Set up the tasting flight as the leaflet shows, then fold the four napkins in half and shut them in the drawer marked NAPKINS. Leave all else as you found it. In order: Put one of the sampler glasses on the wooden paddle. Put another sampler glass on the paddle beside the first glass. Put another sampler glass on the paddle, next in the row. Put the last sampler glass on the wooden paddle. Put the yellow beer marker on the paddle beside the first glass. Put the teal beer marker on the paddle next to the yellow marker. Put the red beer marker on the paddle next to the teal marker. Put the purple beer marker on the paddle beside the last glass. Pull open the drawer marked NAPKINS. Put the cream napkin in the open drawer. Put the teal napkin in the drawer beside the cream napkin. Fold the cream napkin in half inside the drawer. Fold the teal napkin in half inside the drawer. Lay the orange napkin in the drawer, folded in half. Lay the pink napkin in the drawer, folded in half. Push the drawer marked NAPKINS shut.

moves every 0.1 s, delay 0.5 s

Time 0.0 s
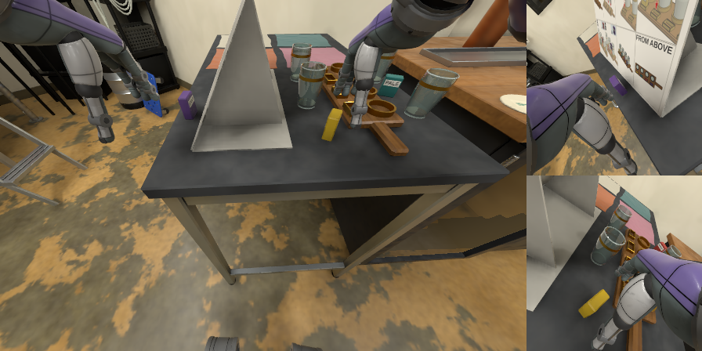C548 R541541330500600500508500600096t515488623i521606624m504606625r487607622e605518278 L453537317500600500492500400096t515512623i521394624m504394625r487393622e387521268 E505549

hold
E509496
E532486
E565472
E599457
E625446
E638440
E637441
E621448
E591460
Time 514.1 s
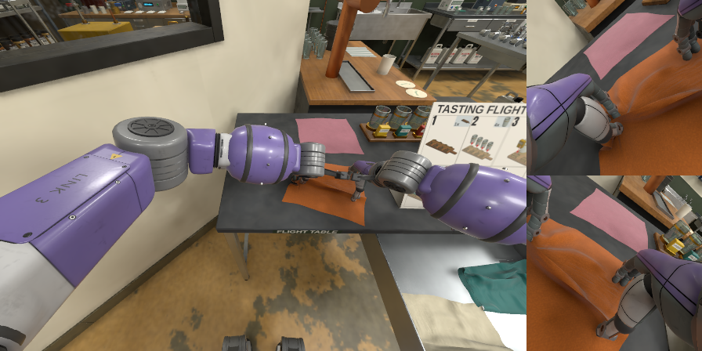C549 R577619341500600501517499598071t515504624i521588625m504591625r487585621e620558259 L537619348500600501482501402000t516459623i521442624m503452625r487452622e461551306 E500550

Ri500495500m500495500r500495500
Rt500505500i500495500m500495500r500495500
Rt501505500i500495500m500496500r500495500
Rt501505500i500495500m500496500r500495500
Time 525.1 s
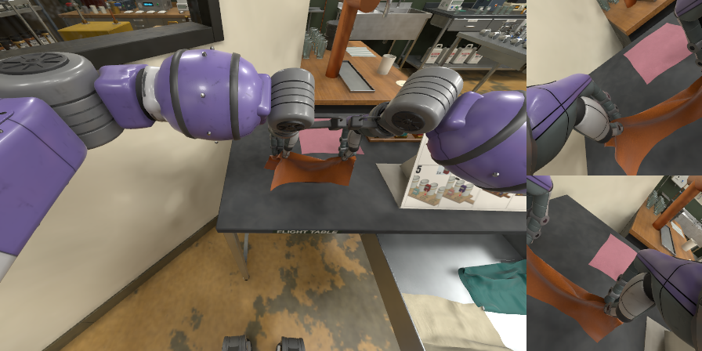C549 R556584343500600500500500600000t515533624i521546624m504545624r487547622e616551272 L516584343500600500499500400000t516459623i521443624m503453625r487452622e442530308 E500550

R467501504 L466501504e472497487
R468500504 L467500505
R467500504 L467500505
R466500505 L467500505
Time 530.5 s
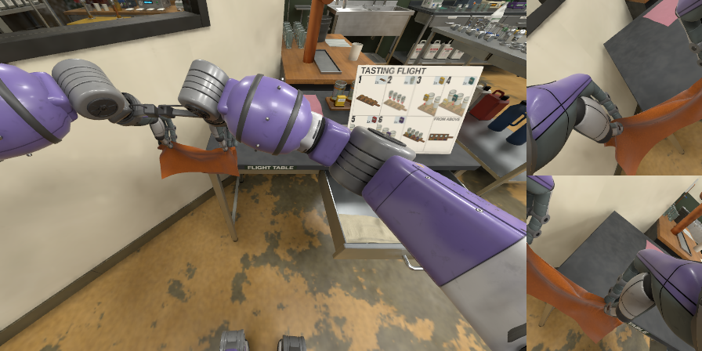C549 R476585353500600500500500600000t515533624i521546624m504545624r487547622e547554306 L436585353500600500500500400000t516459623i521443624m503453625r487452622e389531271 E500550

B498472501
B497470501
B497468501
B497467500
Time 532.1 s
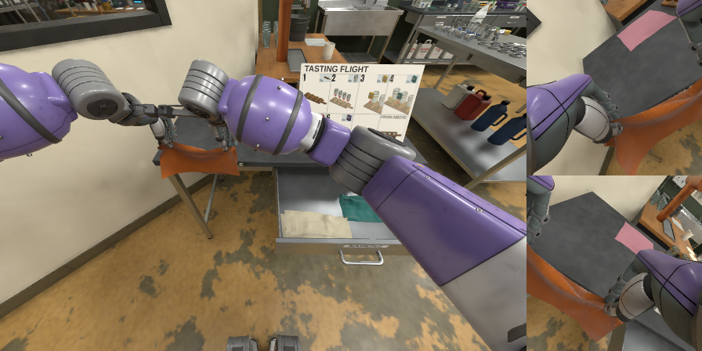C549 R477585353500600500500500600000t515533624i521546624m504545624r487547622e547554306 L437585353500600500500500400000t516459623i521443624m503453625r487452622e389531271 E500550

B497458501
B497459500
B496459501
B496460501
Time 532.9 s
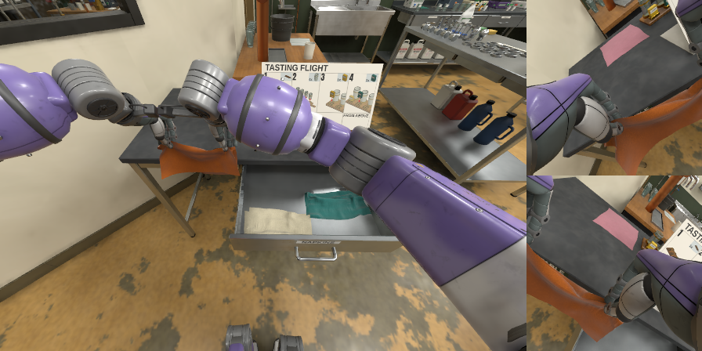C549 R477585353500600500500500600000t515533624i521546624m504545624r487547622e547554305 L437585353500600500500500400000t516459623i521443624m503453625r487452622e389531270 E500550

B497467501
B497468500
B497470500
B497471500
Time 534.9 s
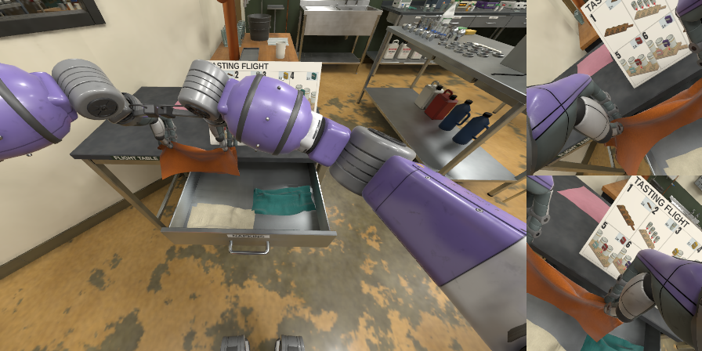C549 R476585353500600500500500600000t515533624i521546624m504545624r487547622e546554306 L436584354500600500500500400000t516459623i521443624m503453625r487452622e388531271 E500550

hold
hold
hold
hold
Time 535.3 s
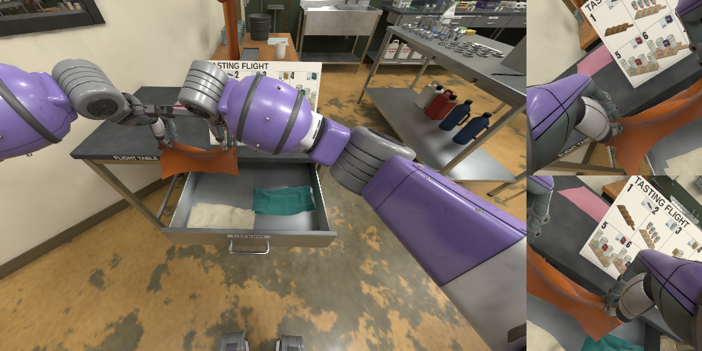C549 R476585353500600500500500600000t515533624i521546624m504545624r487547622e547554306 L437585353500600500500500400000t516459623i521443624m503453625r487452622e389531271 E500550

hold
hold
hold
hold
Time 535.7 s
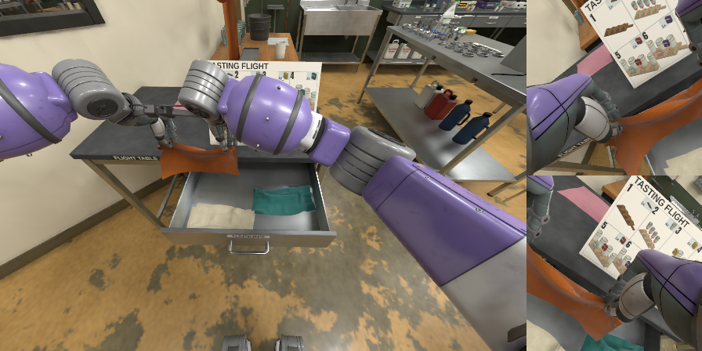C549 R476585353500600500500500600000t515533624i521546624m504545624r487547622e547554306 L436585353500600500500500400000t516459623i521443624m503453625r487452622e389531271 E500550

hold
R502506501 L502506501
R504512502501500500500 L504512502501500500500
R507520503 L506520504
R508524504502500500500 L508524504502501500500
R509527504502501500500 L509527505502501500500
R509527504502501500500 L509528505502501500500
R509528504502500500500 L509528505502501500500
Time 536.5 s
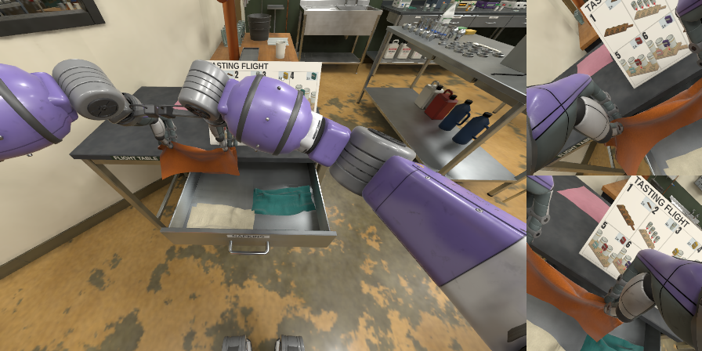C549 R477585354500600500500500600000t515533624i521546624m504545624r487547622e547555306 L437585354500600500500500400000t516459623i521443624m503453625r487452622e389532271 E500550

R509528505502500500500 L509527505503501499500
R506524507503501501500e506509496 L506524507503500499500e506509507
R503521508504501501500e503506497 L504521508504500500500
R502520509505500500500 L501519509504500500500
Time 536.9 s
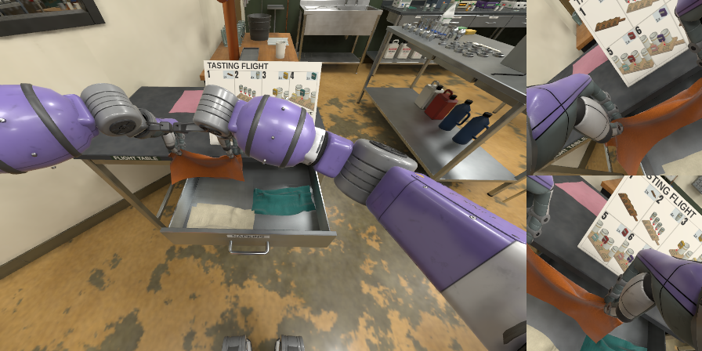C549 R480595355500600502501498600000t515533624i521546624m504545624r487547622e550560304 L440595355500600502499502400000t516459623i521443624m503453625r487452622e390536273 E500550

R501520510505500500500 L501519509505500500500
R500518510504500500500 L500518510505500500500
R500517510504500500500 L500518510505500500500
R500518509505500500500 L500518510505500500500
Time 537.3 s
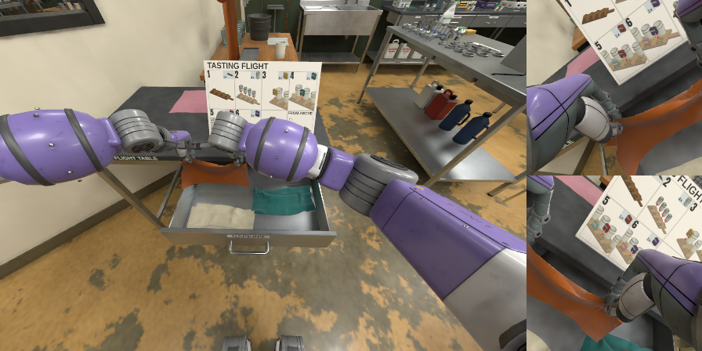C549 R483606357500600505502495600000t515533624i521546624m504545624r487547622e553565302 L443606358500600505498505400000t516459623i521443624m503453625r487452622e393540276 E500550

R500518508505500500500 L500518508504500500500
R500515505504500500500 L500516506503500500500
R500514503 L500514503
R500513502502500500500 L500513502502500500500
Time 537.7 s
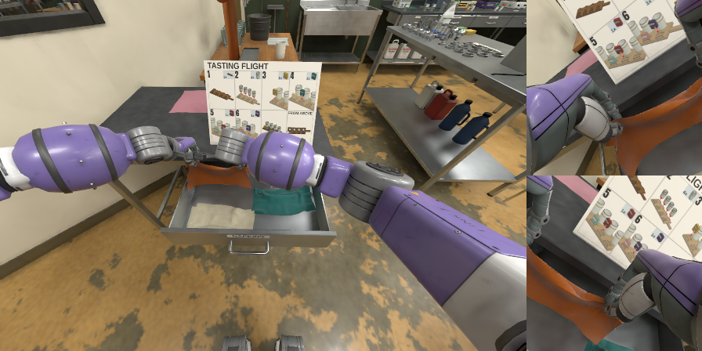C549 R484614362500599512502488599000t515533624i521546624m504545624r487547622e553568300 L444614362500599512498512401000t516459623i521443624m503453625r487452622e395545278 E500550

R500513502 L500513501502500500500
R500513501501500500500 L500513501502500500500
R500512500501500500500 L500512500
R500511497 L500511498501499500500
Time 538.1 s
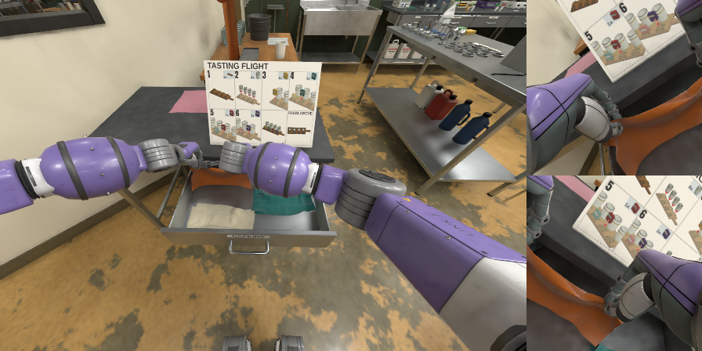C549 R484622365500598518502482598000t515533624i521546624m504545624r487547622e551572298 L444622366500598517498517402000t516459623i521443624m503453625r487452622e398551280 E500550

R500509494501500500500e502502499 L500508495e500503498
R500506491 L500507491501500500500e497501496
R500504490 L499505489
R500503486 L499504486
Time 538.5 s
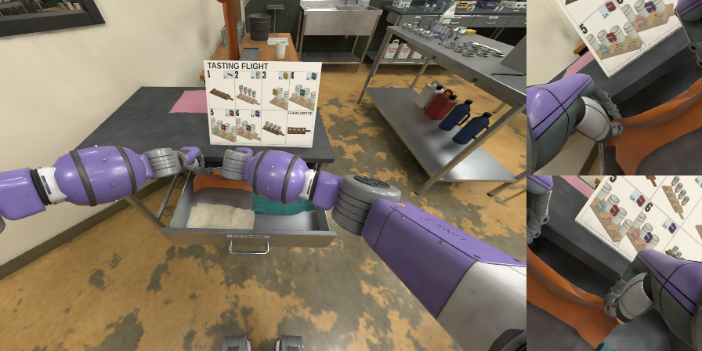C549 R484627366500598520502480598000t515533624i521546624m504545624r487547622e550574296 L444627367500598520498520402000t516459623i521443624m503453625r487452622e399555280 E500550

R500502484499500500500 L500501485499500500500
R500501484 L500500484
R500501484 L500501484
R500501484499500500500 L499501483499500500500
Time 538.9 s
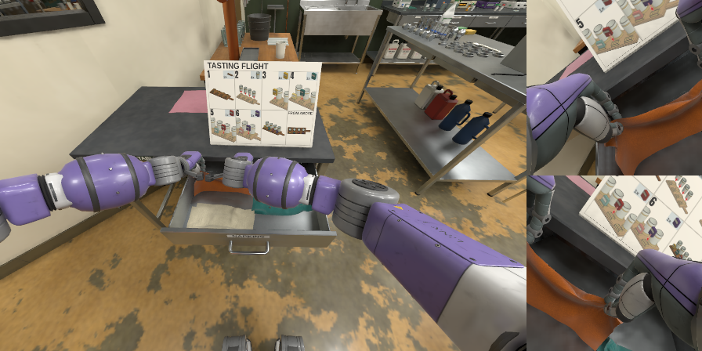C549 R484630364500598521502479598000t515533624i521546624m504545624r487547622e550575296 L444630365500598521499521402000t516459623i521443624m503453625r487452622e399556279 E500550

R500501484 L499501484
R499502485499500500500 L500503485
R499505486 L500505486499500500500
R499508487499500500500 L500507487
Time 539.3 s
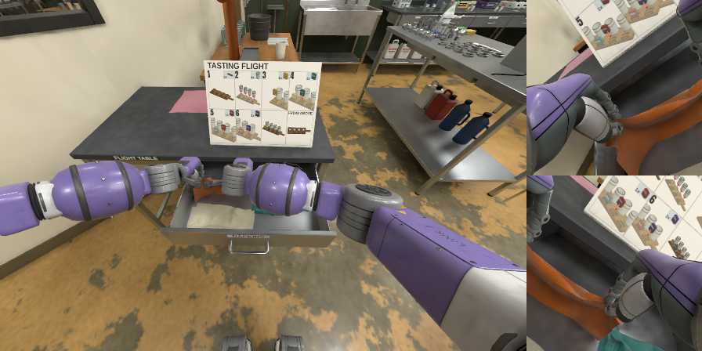C549 R484631358500598520502480598000t515533624i521546624m504545624r487547622e552577295 L444631359500598520498520402000t516459623i521443624m503453625r487452622e396556275 E500550

R500509488 L500509488499500500500
R500510489499500500500e501503498 L499510489499500500500
R500510489 L500510489
R500510489499500500500 L500510489499500500500
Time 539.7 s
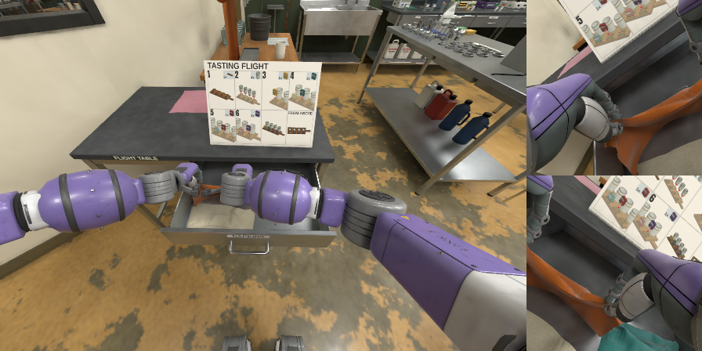C549 R483632351500598519502481598000t515533624i521546624m504545624r487547622e555579293 L443632352500598520498520402000t516459623i521443624m503453625r487452622e394556272 E500550

R500510489 L500509490499500500500
R500510491499500500500 L499510490499500500500e500500499
R500509492498500500500 L500510491499500500500e500500499
R500509492 L500509493499500500500
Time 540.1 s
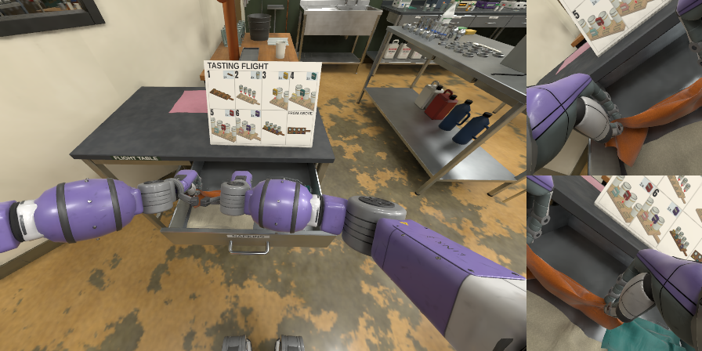C549 R483636345500598518502482598000t515533624i521546624m504545624r487547622e555582291 L443636346500598518499518402000t516459623i521443624m503453625r487452622e392558269 E500550

R500509492499500500500 L500509492498500500500
R500509493499500500500 L500508493
R500508493 L500509493498500500500
R500508493499500500500 L500509493
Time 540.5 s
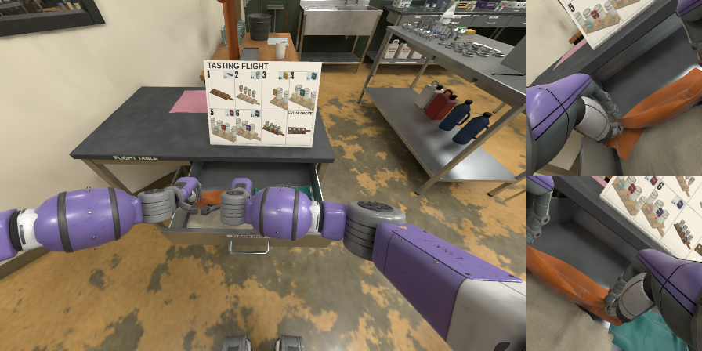C549 R483639342500599517502483599000t515533624i521546624m504545624r487547622e556584289 L443639342500599517499517401000t516459623i521443624m503453625r487452622e392559268 E500550

R500508494499500500500 L500508494
R500508495 L500507495
R499507496 L500506496
R499505497 L500505497
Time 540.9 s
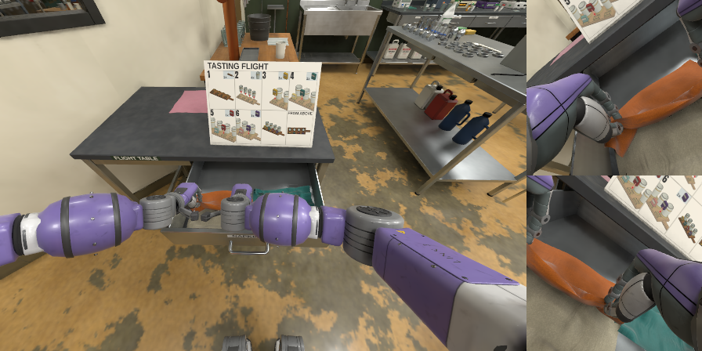C549 R483644338500599515502485599000t515533624i521546624m504545624r487547622e555586287 L443644339500599515498515401000t516459623i521443624m503453625r487452622e393560267 E500550

R500503498 L500504498
hold
hold
hold
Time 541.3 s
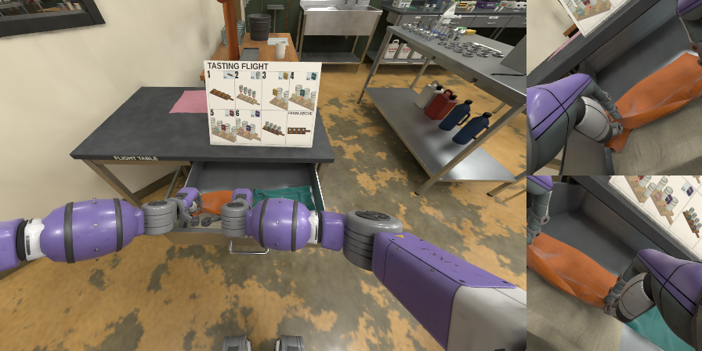C549 R483647336500599514502486599000t515533624i521546624m504545624r487547622e555587286 L443647336500599514499514401000t516459623i521443624m503453625r487452622e393562266 E500550

R500498501 L500498501
R500495503 L500495502
R500491504501500500500 L500491504501500500500
R501489505 L501489505
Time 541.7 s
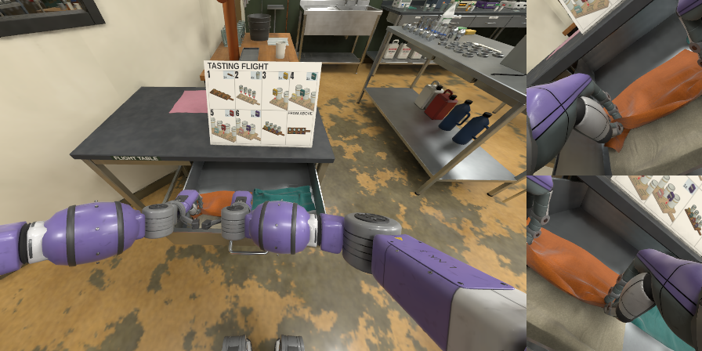C549 R483648335500599514502486599000t515533624i521546624m504545624r487547622e555588285 L443648336500599514499514401000t516459623i521443624m503453625r487452622e393562266 E500550

R501488507502500500500e502494507 L501488507502500500500
R501488509503500500500 L500487509503500500500
R500488510504500500500 L500487510504500500500
R500487510504500500500 L500487511504500500500
R500487511504500500500 L500487511504500500500
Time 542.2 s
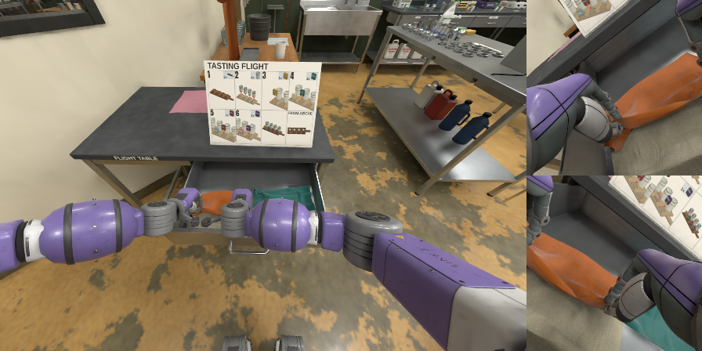C549 R483645336500599515501485599000t515533624i521546624m504545624r487547622e555587286 L443646337500599515499515401000t516459623i521443624m503453625r487452622e393561266 E500550

R501487512504500500500 L500487512504500500500
R500487512504500499500 L501487512505500500500e500495503
R500486511505500499500 L501486511506500500500
R500485511507500500500 L500486511507500500500
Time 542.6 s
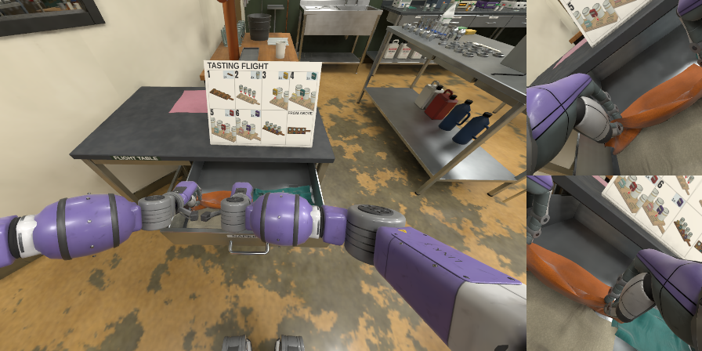C549 R483639340500598520501480598000t515533624i521546624m504545624r487547622e556584289 L444639341500598520499520402000t516459623i521443624m503453625r487452622e392560266 E500550

R501486511509500500500 L500486511508500500500
R500486512509500500500 L500486511508500500500
R500486512509500500500e500495505 L500486512509500499500
R500490513508500500500e499495505 L500490514508500499500
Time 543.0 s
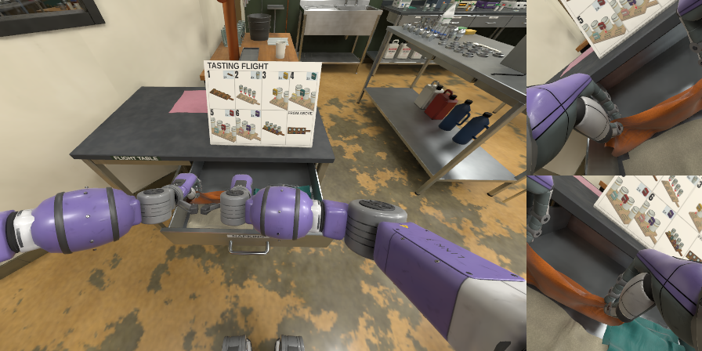C549 R483634346501597526501474597000t515533624i521546624m504545624r487547622e556582290 L444634346500596527498527404000t516459623i521443624m503453625r487452622e392558267 E500550

R500494516508500500500e497497503 L500494516508500500500
R500498518508500500500e495499501 L501497517509500500500
R501500518508500500500e495499501 L500501517508500500500
R501501518509500500500 L500502518508500500500
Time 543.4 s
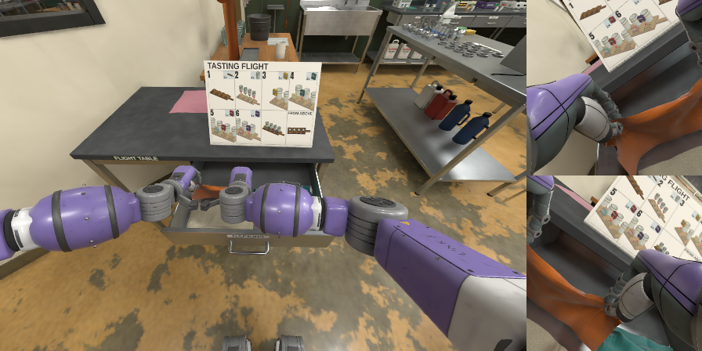C549 R484628350501593536501464593000t515533624i521546624m504545624r487547622e556582291 L444628351500593536499536407000t516459623i521443624m503453625r487452622e392559267 E500550

R500501518509500500500 L501501519508500500500
R500502518508500500500 L501502518508500500500
R500502518508500500500 L500501519508500500500
R500501515506500500500 L500501515507500499500
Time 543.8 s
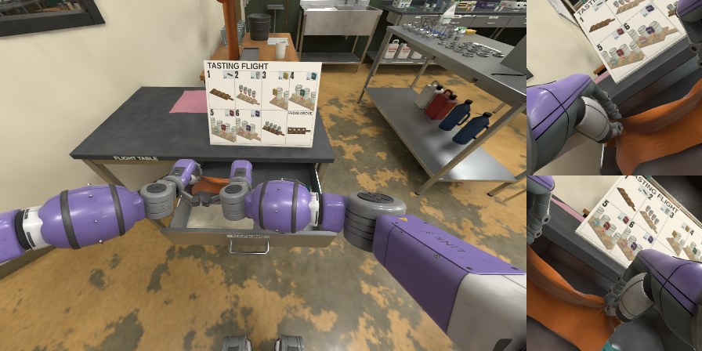C549 R484626357501588547501453588000t515534624i521546624m504545624r487547622e555580292 L444626358501588547499547412000t516459623i521443624m503453625r487452622e393561267 E500550

R500501511505500500500 L500501511505500499500e506505505
L500500505503500500500
hold
R500499500
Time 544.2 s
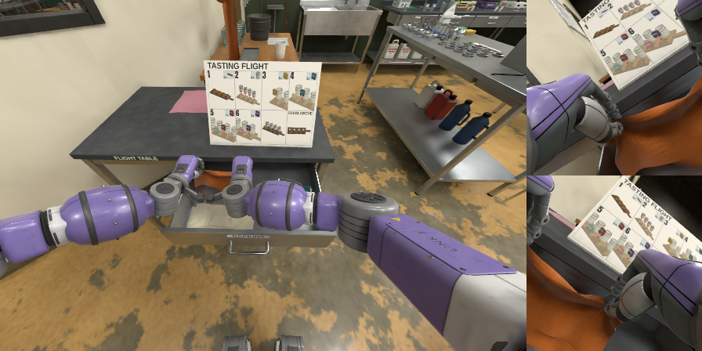C549 R484626367501581558501442581000t515534624i521546624m504545624r487547622e551580292 L444626367501582558498558418000t516459623i521443624m503453625r487452622e398567270 E500550

hold
hold
hold
R500498500 L500498501
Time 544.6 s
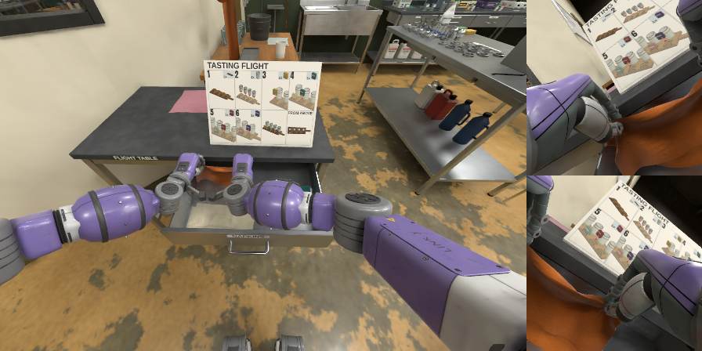C549 R484626369501579562501438579000t515534624i521546624m504545624r487547622e550580292 L444626370501579562499562421000t516459623i521443624m503453625r487452622e399568271 E500550

R500495501 L500494501
R501490502 L501490502
R501488502e504493505 L501489502
R501490501 L501490501
R500493499 L500492499
R500499496 L500499496
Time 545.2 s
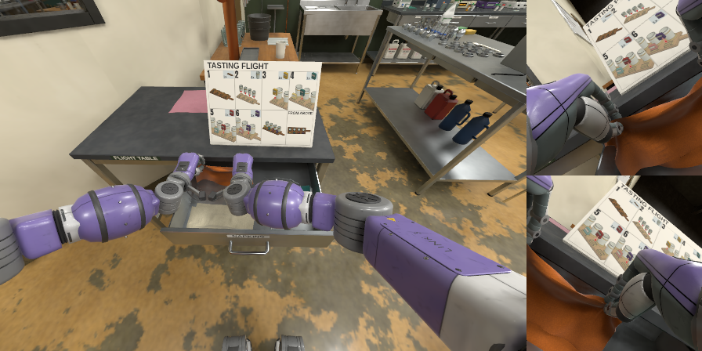C549 R484625370501579562501438579000t515534624i521546624m504545624r487547622e550580292 L444625370501579562499562421000t516459623i521443624m503453625r487452622e399567271 E500550

R500503494 L500504494
R500507492 L500508492
R499509492 L500508492
R499511492 L500511492
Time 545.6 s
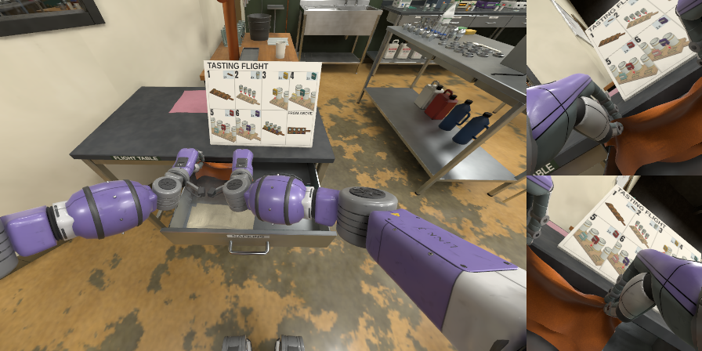C549 R484621370501579562501438579000t515534624i521546624m504545624r487547622e552578294 L444621371501579562499562421000t516459623i521443624m503453625r487452622e398566271 E500550

R500512492 L499512493
R500513493 L499513493
R500512493 L500512493
R499512493 L501512493
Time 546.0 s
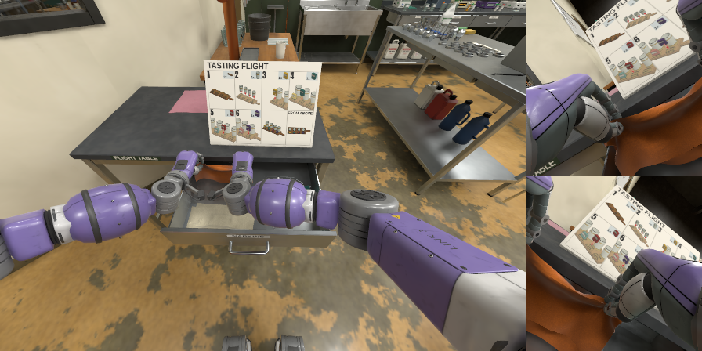C549 R484623367501579562501438579000t515534624i521546624m504545624r487547622e552579293 L444623368501579562499562421000t516459623i521443624m503453625r487452622e398566270 E500550

R500512493 L500512492
R500510492e500502498 L500510491e500502499
R500508490499500500500 L500508490499500500500
R500504488 L500504489
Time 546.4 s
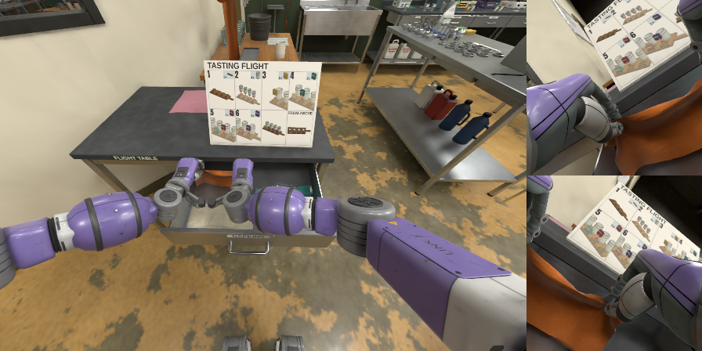C549 R484629364501579562501438579000t515534624i521546624m504545624r487547622e551582291 L444629365501579562499562421000t516459623i521443624m503453625r487452622e398569268 E500550

R500503486499500500500 L499503486499500500500
R500502486499500500500 L499502486499500500500
R500501486498500500500 L499501487
R500501486 L500502486498500500500
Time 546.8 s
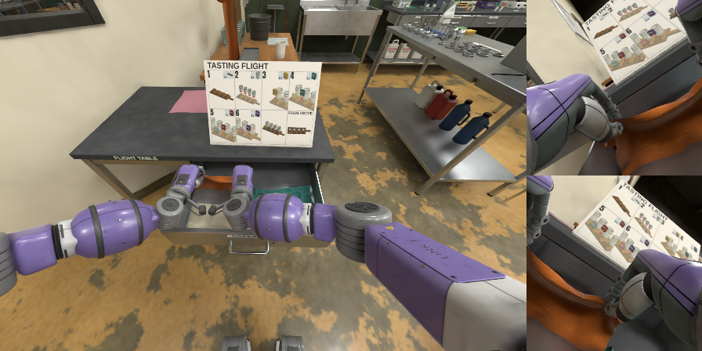C549 R484632361501579562501438579000t515534624i521546624m504545624r487547622e551584289 L444632361501579562499562421000t516459623i521443624m503453625r487452622e398570267 E500550

R500501487499500500500 L500502486
R500502489 L500501489
R500501492499500500500 L500500492499500500500
L500501496
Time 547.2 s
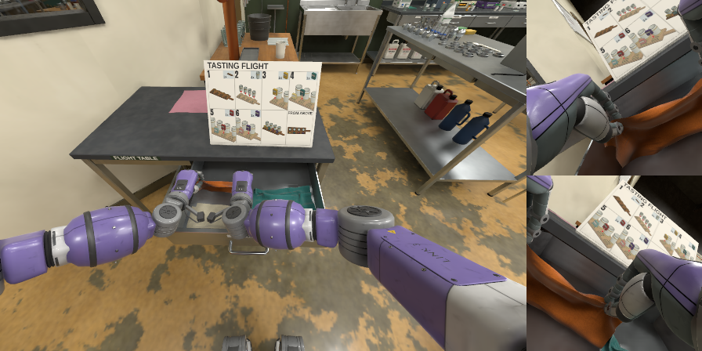C549 R484634355501580560501440580000t515534624i521546624m504545624r487547622e553586288 L444634355501580560499560420000t516459623i521443624m503453625r487452622e396570264 E500550

R499500499
hold
hold
hold
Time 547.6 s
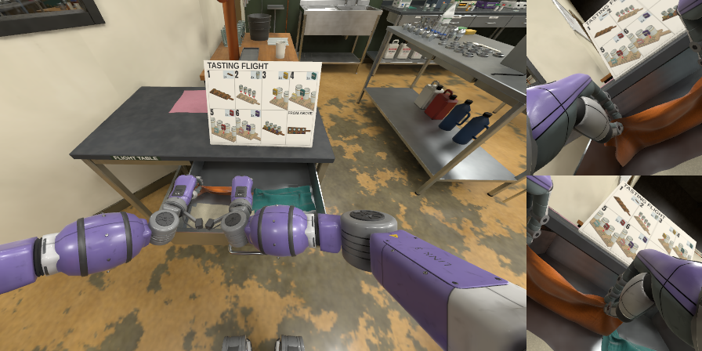C549 R484634350501581559501441581000t515534624i521546624m504545624r487547622e554587286 L444634351501581559499559419000t516459623i521443624m503453625r487452622e395569262 E500550

hold
R500501498498500500500 L500501498498500500500
R500503496496500500500 L500503496496500500500
R500505493494500500500 L500505493494500500500
R500507492492500500500e502498501 L499506492492500500500
R500508491491500500500 L499507491491500500500
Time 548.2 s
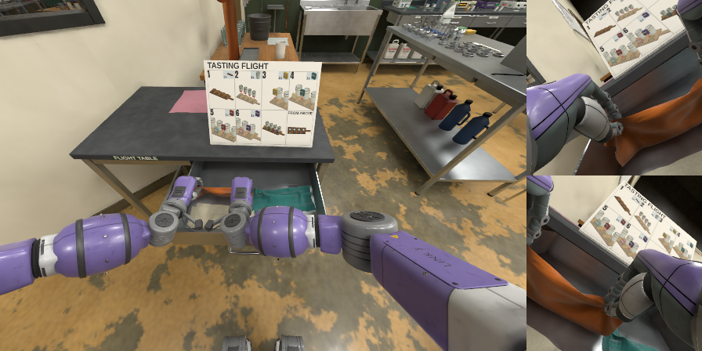C549 R484634350501581559501441581000t515534624i521546624m504545624r487547622e554587286 L444634350501581558499558419000t516459623i521443624m503453625r487452622e394569261 E500550

R500507491491500500500 L500507491491500500500
R500508491491500500500 L500508491491500500500
R500507492491500500500 L500507492491500501500
R500507492491500500500 L500507492491500501500
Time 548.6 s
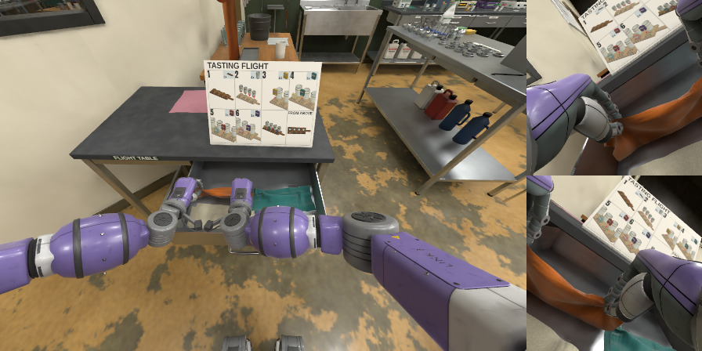C549 R484636347501586552501448586000t515534624i521546624m504545624r487547622e555587286 L444636347501586552499552414000t516459623i521443624m503453625r487452622e393568261 E500550

R500507492491500500500 L500507493492500500500
R500507493492500500500 L500507493492500500500e499493505
R500507493492500500500 L500507493491500500500
R500507493492500500500 L500506493491500500500
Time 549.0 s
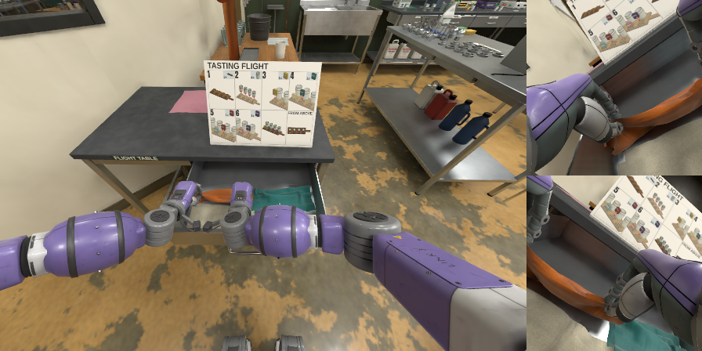C549 R484640343501591540501460591000t515534624i521546624m504545624r487547622e555587286 L444640343501591540499540409000t516459623i521443624m503453625r487452622e393566262 E500550

R500507493492500500500 L500507493492500500500
R500506494492500500500 L500506494493500500500
R500506495493500501500e500498503 L500506495493500500500
R500505496495500501500 L500506495495500500500
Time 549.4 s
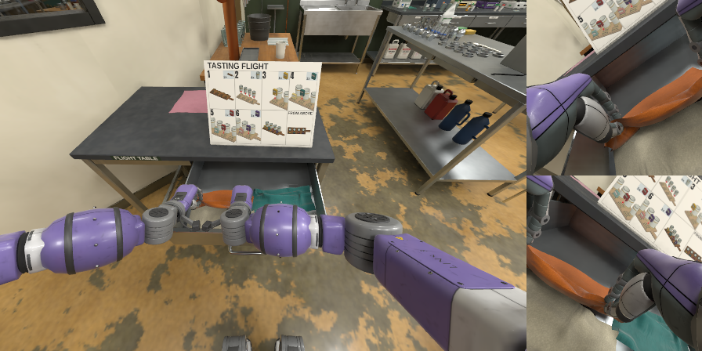C549 R484643339501596529501471596000t515534624i521546624m504545624r487547622e556588285 L444643340500596529498529404000t517459623i521443624m503453625r487452622e392564264 E500550

R500505497496500500500 L500505496496500500500
R500504497 L500504497497500500500
R500503497498500500500 L500503499498500500500
L500502499
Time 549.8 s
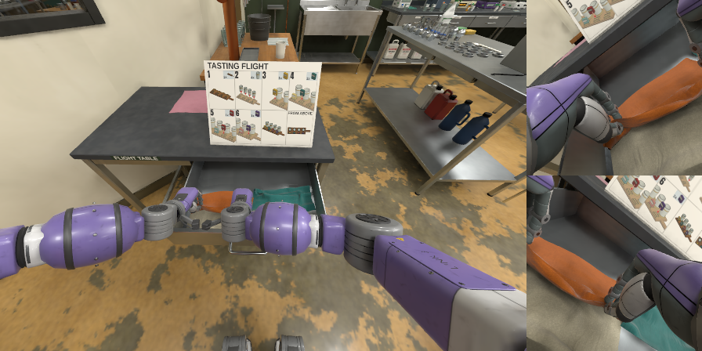C549 R484646336500598518501482598000t515534624i521546624m504545624r487547622e556588286 L444646337500598519499519402000t517459623i521443624m503453625r487452622e392563265 E500550

hold
hold
Rt501508497i500498499m500501500r500503500 Lt499497499i500500499m501501499r500497500
R500500500499500500500t500498499i500511502m499513502r500508500 L500500500499500500500t499507501i500492501m500489501r500492500
